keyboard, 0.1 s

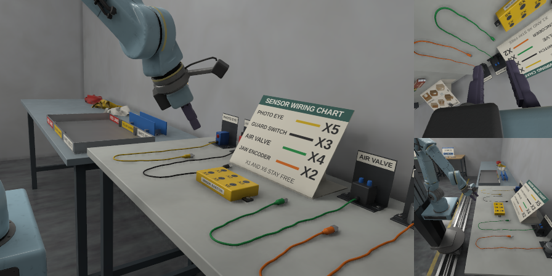R -17 117 627, 46 82 34, -22 -27 94, 32. Base. Camera 351, 2 23 97, 100 -7 0

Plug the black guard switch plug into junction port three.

> d2 f5 w20 q1 l1
